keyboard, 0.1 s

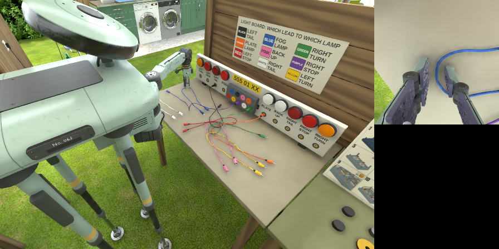R -7 716 1218, 4 100 0, 20 -1 -98, 24. Base. Camera 1559, -1 68 73, 100 1 0

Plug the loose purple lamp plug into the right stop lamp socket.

> r3 q1
